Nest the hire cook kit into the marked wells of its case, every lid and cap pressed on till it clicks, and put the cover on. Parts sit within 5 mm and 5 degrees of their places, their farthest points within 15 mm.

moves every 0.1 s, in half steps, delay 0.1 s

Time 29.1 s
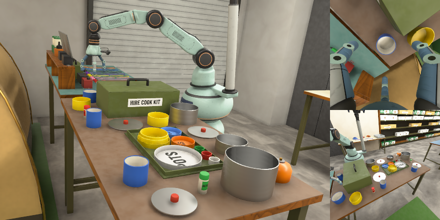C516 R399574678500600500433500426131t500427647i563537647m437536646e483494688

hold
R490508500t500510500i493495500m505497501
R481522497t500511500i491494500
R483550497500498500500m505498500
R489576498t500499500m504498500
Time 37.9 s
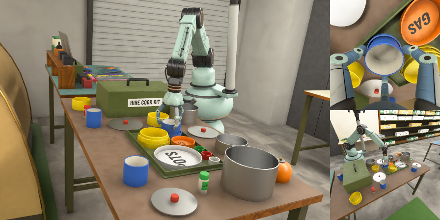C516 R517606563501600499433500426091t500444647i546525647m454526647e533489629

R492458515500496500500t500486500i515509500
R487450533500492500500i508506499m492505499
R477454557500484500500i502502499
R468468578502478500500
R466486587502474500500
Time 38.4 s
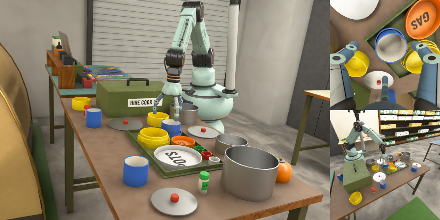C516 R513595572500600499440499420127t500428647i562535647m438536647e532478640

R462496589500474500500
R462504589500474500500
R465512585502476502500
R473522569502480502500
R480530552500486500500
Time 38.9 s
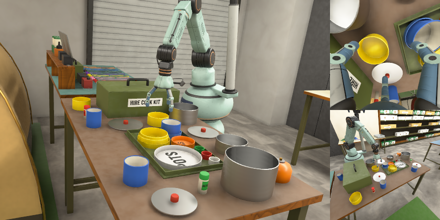C516 R503596596500600499461499408127t500428647i562536647m438536647e528471652

R488528528500492500500
R496524511
hold
R500504500
hold
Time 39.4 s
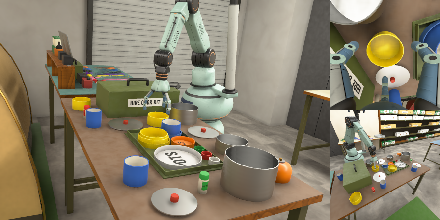C516 R501601602500600499466499406127t500428647i562536647m438536647e525472652

hold
R500518498
R500534498
R500536498
R500530500
R500518502
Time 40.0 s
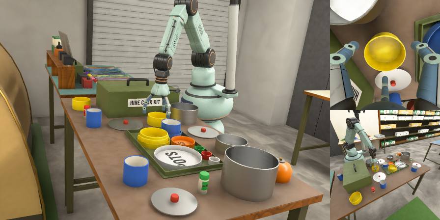C516 R501608601500600499466499406127t500428647i562536647m438536647e523476648

hold
hold
hold
Rt500514500i489494500m510494500
hold
Ri490494500m510494500
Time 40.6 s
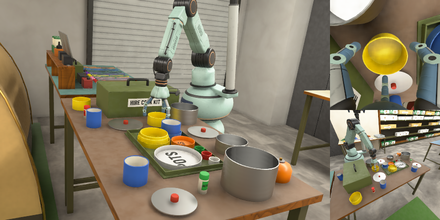C516 R501609602500600499466499406108t500439647i554531647m446531647e523476647

Rt500504500m504498500
Rt500493500m503498500
Rt500499501i489494501m510494501
Rt500507501i482490500m517490500
Rt500511500i481490499m519490499
Rt500510500i482492499m519492499
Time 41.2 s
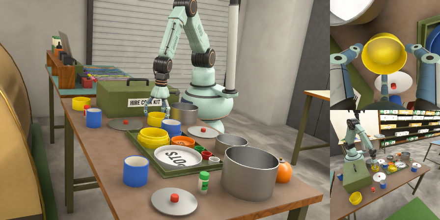C516 R501609602500600499466499406102t500439647i551527647m449527647e523476647

hold
R500492500
R500478500
R500458498
R501436494
R500424478500498500500
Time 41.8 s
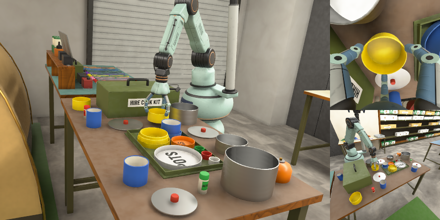C516 R501600601500600499466499406102t500439647i551527647m449527647e526472652

R498422454502494500500
R497434430502492500500
R498456411500490500500
R498474401500488500500
R497488395500488500500
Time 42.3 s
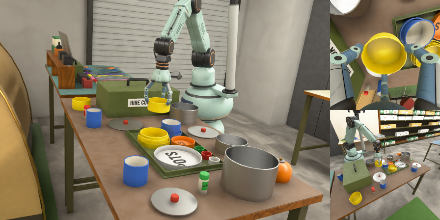C516 R500585581500600500474500403102t500439647i551527647m449527647e529474647

R497498397498488500500
R496504399498488500500
R495506397498488500500
R497508395498488500500
R498510399498488500500
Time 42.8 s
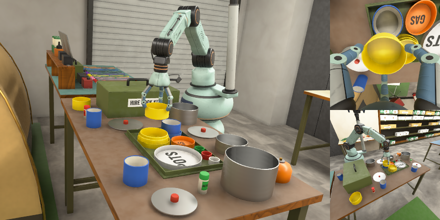C516 R499586553500600500485500401102t500439647i551527647m449527647e528493629

R497514409498490500500
R498518429498492500500
R499522458i481493499m519493499
R497520480496498501500
R497516494
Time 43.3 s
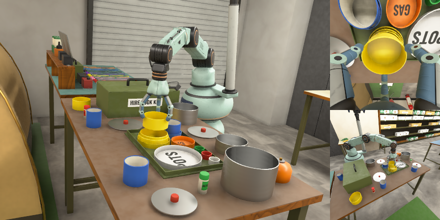C516 R499591537501600500492500400102t500439647i550527647m449528647e528514618

R498508498
R500504500
hold
hold
R500508498
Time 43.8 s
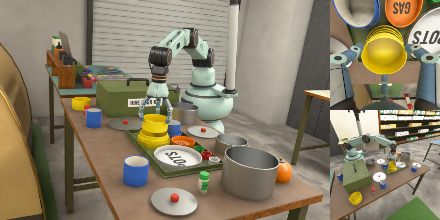C516 R499592537500600499492499400102t500439647i550528647m449528647e528514618

R499520496
R499536496
R500544498
R500542500
R500536502
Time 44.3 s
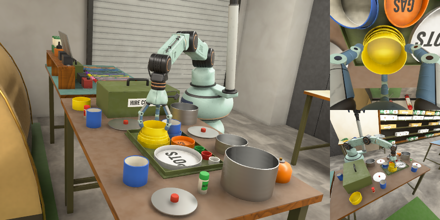C516 R499602536500600499492499400102t500439647i550528647m449528647e527519616

R500524502
R500514500
R502508500
Rm520494499
hold
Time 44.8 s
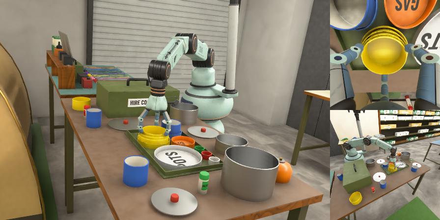C516 R499606536500600499492499400102t500439647i550528647m449528647e527521616

hold
R500498500t500504501i490496500m510497500
Rt500499500i499500500m500499500
R500498500t500498500i502501500m498501500
R498496500t500496499i503502500m497502500
R498484500t500492499i508505500m493505500
R496470503500500502500t500494500i507505500m493505500
R486452510500502502500t500497500m496504500
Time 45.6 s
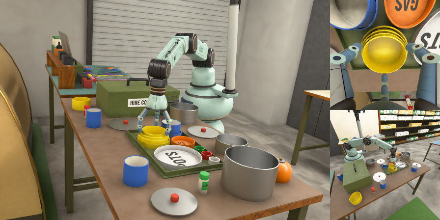C516 R499603536500600499492499400116t500432647i557531647m443532647e527518617

R469438519500506500500t500501500
R445440533500510500500
R428450544500512500500i500501500
R419460550500514500500
R415470552502514500500
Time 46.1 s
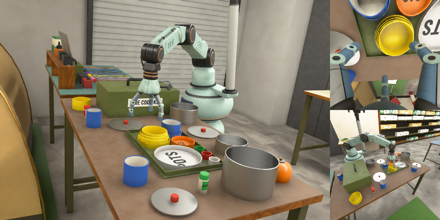C516 R485588545499600498484498401121t500432647i560534647m441534647e520508624

R413476553502516500500
R413482553500516502500
R412484555500516502500
R412486557500516502500
R413488561500516502500
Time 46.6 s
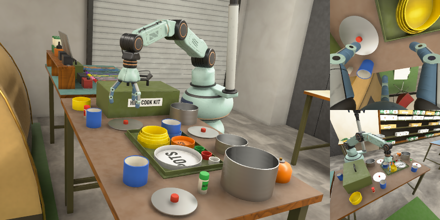C516 R461583560499600499469499405121t500432647i559534647m441534647e509506632

R415488563500516500500
R419488564500516500500
R422488568500516502500
R424486569500516502500
R429486571500516500500
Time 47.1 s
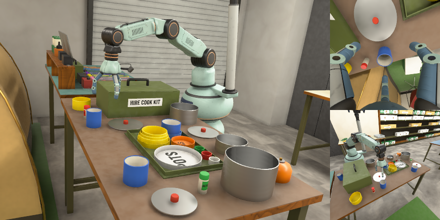C516 R439579578498600499455498411121t500432647i559534647m441534647e499506641

R427488575500516500500
R429488576500516502500
R434488580500516502500
R436486581500516502500
R437488583500516500500
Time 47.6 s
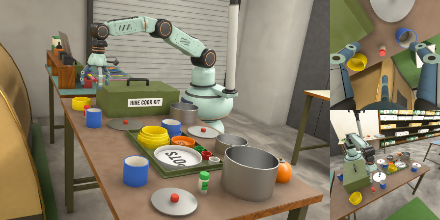C516 R419575600497600499442497419121t500432647i559534647m441534647e491506652

R439490583500516500500
R439498585500516502500
R441506585500516502500
R443520582500514500500
R444538578502514500500
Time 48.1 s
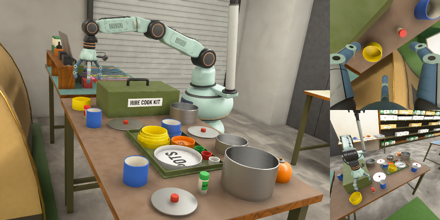C516 R403575623497600499430497429121t500432647i559534647m441534647e482512663

R454560564502512502500
R465576548500508502500
R481580530500506500500
R490574512
R497556505
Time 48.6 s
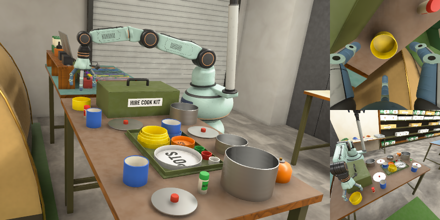C516 R393593637497600499424497435121t500432647i559534647m441534647e476525668

R500534500
R500514500
hold
hold
hold
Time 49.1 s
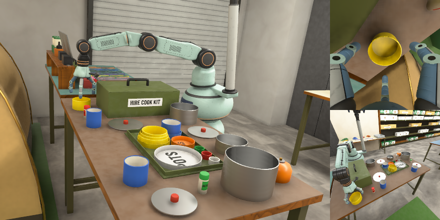C516 R393600637497600500424497435121t500432647i559534647m441534647e476526668

R500518500498500500500t500502500i498499500m502499500
R500536500t500507501i492495501m508495501
R498538502t500502500i497499500m503498500
R498530500t500507501i491495501m509495501
R500516500t500497499i503502499m497502499
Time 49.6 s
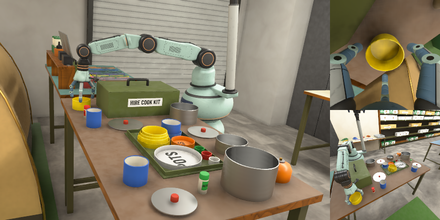C516 R393607637497600499424497435109t500437647i554531648m447531647e475529668

hold
R500500500
hold
Rt500508500i495497500m505497500
Rt500515500i490494500m510494500
Ri490494500m510494500
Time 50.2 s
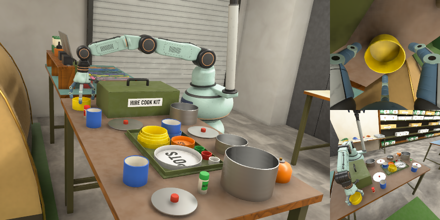C516 R393608637497600499424497435109t500438646i554532647m446531647e475529668

Ri491494500m509495500
Rt500494500i499500500m501500500
Rt500497501i493496500m507496500
Rt500504500i486492499m514492499
Rt500511500i481490498m519489498
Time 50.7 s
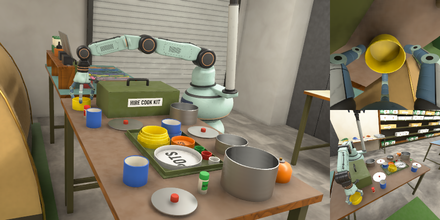C516 R393608637497600499424497435095t500443647i548526647m452527647e475529668

Rm518491498
hold
R500498500
R500486500m518492498
R500472500
R500450500
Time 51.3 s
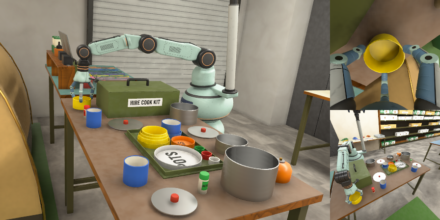C516 R393605637497600499424497435092t500444647i547525647m453525647e475528668

R502430498
R507412495500498500500
R514406490500496500500
R525406482500494500500
R537412476500492498500
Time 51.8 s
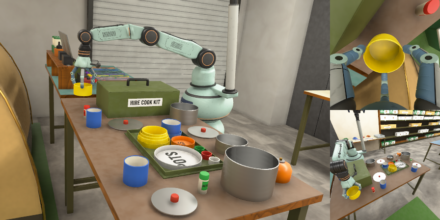C516 R396582635496600498426496433092t500444647i547525647m453525647e479514667

R549422466500488498500
R560434458500484500500
R571450450500482500500
R576466447502482498500
R578478443500480498500
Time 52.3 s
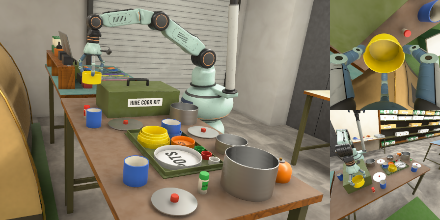C516 R413566623497600498437497423092t500444647i547525647m453525647e491493664

R580488442500480500500
R584492442500480500500
R584494442500480498500
R580496442500480498500
R578498443500480498500
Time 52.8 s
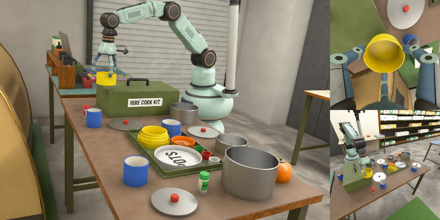C516 R436563607497600498453497412092t500444647i547525647m453525647e504482659

R569498450500482500500
R556498460500486500500
R540496471500490498500
R523498482500494498500
R509500492
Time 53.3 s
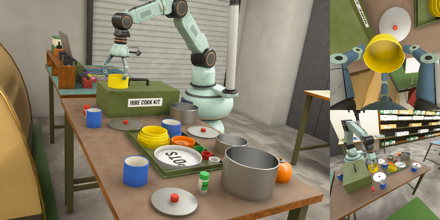C516 R449563597498600498464497407092t500444647i547525647m453525647e511478656

R504500497
Rm518493498
hold
hold
B500504504
B501510511
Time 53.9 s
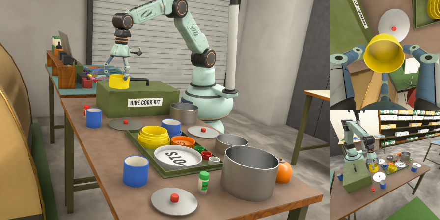C516 R450563596498600497464497407092t500444647i547525647m454525647e511478655

B502516518
R501500496 B503522525
B503527531
B503530535
B504533537
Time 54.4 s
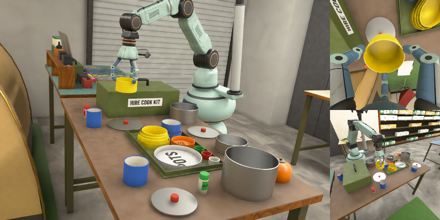C516 R465563573498600497474497404092t500444647i547525647m454525647e520478639

B504534538
B503534538
B503531536
B503528532
B503524527
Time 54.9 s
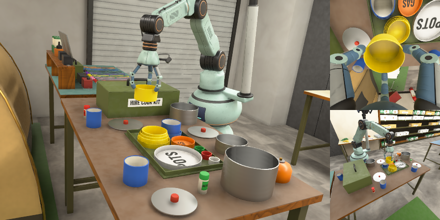C516 R490563545499600497487497401092t500444647i547525647m454525647e535478618

B502518521
B501512515
B501506507
hold
hold
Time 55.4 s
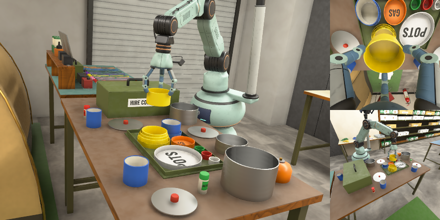C516 R500563537499600497492497400092t500444647i547525647m454525647e541478611

hold
hold
hold
hold
hold
R500512500
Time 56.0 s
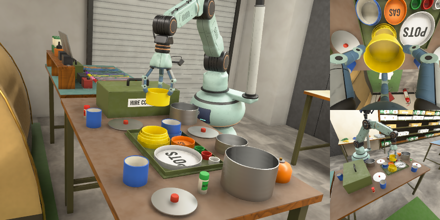C516 R499563537499600497492497400092t500444647i547525647m454525647e541478612

R500528498i482493498
R498552498500500502500
R498570498
R500576498
R502572500
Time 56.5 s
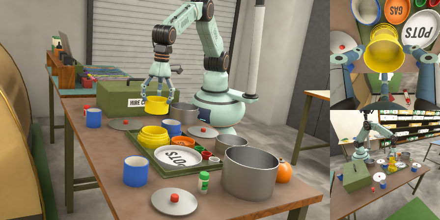C516 R499576536498600497492497400092t500444647i547525647m454525647e539483608

R500556500
R500540502
R500522500
R500512500
hold
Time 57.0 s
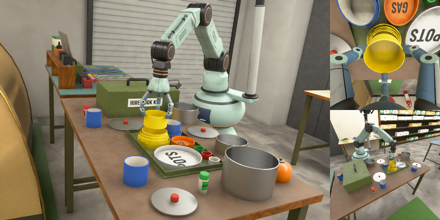C516 R499588536498600497492497400092t500444647i547525647m454525647e538486605

hold
hold
R500510500
R500524500
R500540500
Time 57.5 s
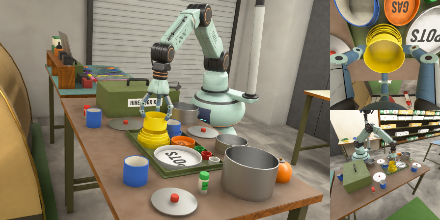C516 R499591536498600497492497400092t500444647i547525647m454525647e537487605

R500550500
R500548500
R500538500
R500526502
R500516500
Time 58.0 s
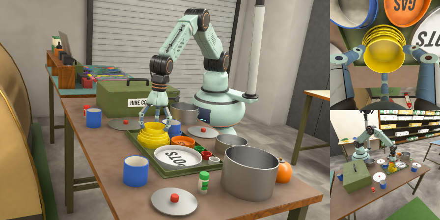C516 R499602536498600497492497400092t500444647i547525647m454525647e535492602

R500508500
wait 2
R500498500t500507500i486495499m514495499
Rt500502500i495498500m505498500
R500498500t500499500i501501500m499501500
R500496500t500497500i503502500m497502500
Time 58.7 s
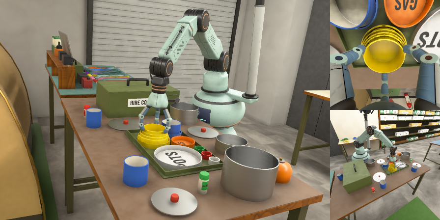C516 R499603536498600497492497400095t500443647i548526647m452526647e535493601

R498486500t500495500i504502500m496502500
R492472503t500492500i508505500m492505500
R469464511500504500500t500496500i506504500m494504500
R442462520500510500500i503503500
R417472528500512500500
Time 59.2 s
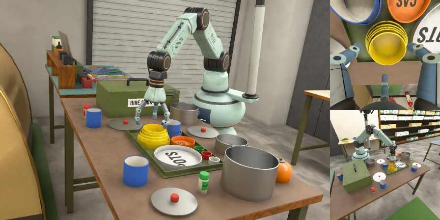C516 R492595539498600497488497401111t500436647i555531647m445531647e533490605

R404482532500512500500m500501500
R400490535502514500500
R401494537500514500500
R401498541500514500500
R402498545500516502500
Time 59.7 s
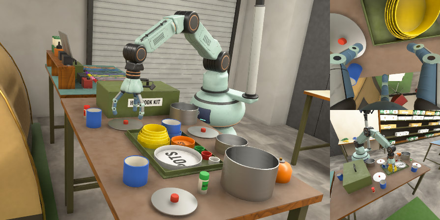C516 R465592549498600498476497403111t500437647i555531647m445532647e521497609

R407498548500516502500
R409498553500514502500
R414498559500514502500
R419498564500514500500
R422498570500514500500
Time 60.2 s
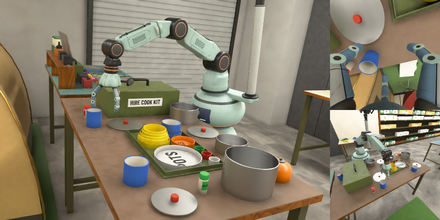C516 R441592564498600498462497407111t500437647i555531647m445532647e509506616

R423498574500516502500
R427498575500516502500
R432500578500514500500
R432504580500514500500
R434508580500514502500
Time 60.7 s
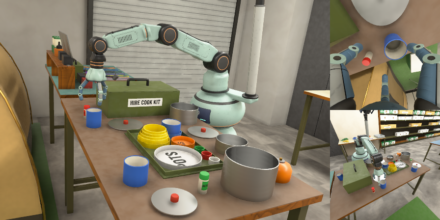C516 R421592586497600498450497414111t500437647i555531647m445532647e498514626

R443518570500512502500
R454526554500510502500
R475528531
R490524512
R498514502
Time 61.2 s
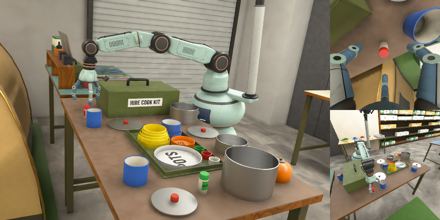C516 R411598598496600498444497417111t500437647i555531647m445532647e493524632

R500504500
R500500500
hold
R500502500t500506500i495498500m505497500
R500508500500500498500t500512500i490495500m510494500
R500514500i490494500m510494500
R498518500t500507500i490494500m510494500
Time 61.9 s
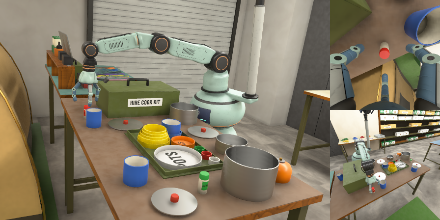C516 R411599598497600499444497417095t500445647i548528647m452528647e492526632

R500522500t500504500i490494500m510494500
R500522500t500504500i490494500m510494500
R500520500t500505500i490494500m511494500
R500518500t500511500i490494500m510495500
R500516500t500512500i495497500m505497500
